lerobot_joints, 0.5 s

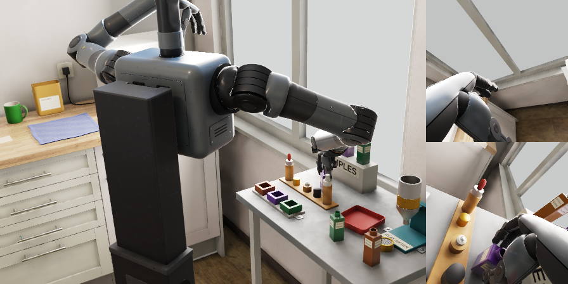R joints 42 56 -72 89 60 -26 9, 604 -196 65, 1 1 -100, 77 64 1, 47, tips 17 15 124, 26 78 125, 6 78 124, -13 40 67. L joints 42 85 -1 129 85 -97 51, 488 275 566, 0 0 -100, -100 0 0, 96, tips 17 13 122, 29 -106 123, 6 -107 125, -18 -107 121. Torso joints 838. Camera -948 -857 898, 74 55 -38, 58 -82 -6
{"right_j1.pos": 42.1, "right_j2.pos": 55.9, "right_j3.pos": -71.9, "right_j4.pos": 88.8, "right_j5.pos": 60.5, "right_j6.pos": -25.6, "right_j7.pos": 8.7, "right_grip.pos": 49, "right_thumb_x.pos": 17.0, "right_thumb_y.pos": 14.7, "right_thumb_z.pos": 123.9, "right_index_x.pos": 26.4, "right_index_y.pos": 78.3, "right_index_z.pos": 124.9, "right_middle_x.pos": 5.6, "right_middle_y.pos": 78.3, "right_middle_z.pos": 124.4, "right_ring_x.pos": -13.1, "right_ring_y.pos": 40.2, "right_ring_z.pos": 67.0, "left_j1.pos": 42.1, "left_j2.pos": 84.8, "left_j3.pos": -1.2, "left_j4.pos": 129.2, "left_j5.pos": 84.8, "left_j6.pos": -97.5, "left_j7.pos": 50.6, "left_grip.pos": 100, "left_thumb_x.pos": 16.9, "left_thumb_y.pos": 12.7, "left_thumb_z.pos": 121.9, "left_index_x.pos": 29.1, "left_index_y.pos": -106.0, "left_index_z.pos": 123.5, "left_middle_x.pos": 5.6, "left_middle_y.pos": -106.9, "left_middle_z.pos": 124.6, "left_ring_x.pos": -18.0, "left_ring_y.pos": -107.0, "left_ring_z.pos": 121.0, "t1.pos": 837.8}

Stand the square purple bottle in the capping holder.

{"right_j1.pos": 41.9, "right_j2.pos": 55.4, "right_j3.pos": -72.0, "right_j4.pos": 88.0, "right_j5.pos": 60.2, "right_j6.pos": -25.2, "right_j7.pos": 8.6, "right_grip.pos": 31, "right_thumb_x.pos": 17.1, "right_thumb_y.pos": 22.2, "right_thumb_z.pos": 123.9, "right_index_x.pos": 24.9, "right_index_y.pos": 67.3, "right_index_z.pos": 124.9, "right_middle_x.pos": 5.6, "right_middle_y.pos": 68.4, "right_middle_z.pos": 124.3, "right_ring_x.pos": -13.1, "right_ring_y.pos": 40.3, "right_ring_z.pos": 67.3, "left_j1.pos": 42.1, "left_j2.pos": 84.7, "left_j3.pos": -1.3, "left_j4.pos": 129.1, "left_j5.pos": 84.7, "left_j6.pos": -97.5, "left_j7.pos": 50.6, "left_grip.pos": 100, "left_thumb_x.pos": 16.9, "left_thumb_y.pos": 12.7, "left_thumb_z.pos": 121.9, "left_index_x.pos": 29.1, "left_index_y.pos": -106.0, "left_index_z.pos": 123.5, "left_middle_x.pos": 5.6, "left_middle_y.pos": -106.9, "left_middle_z.pos": 124.6, "left_ring_x.pos": -18.0, "left_ring_y.pos": -107.0, "left_ring_z.pos": 121.0, "t1.pos": 837.8}
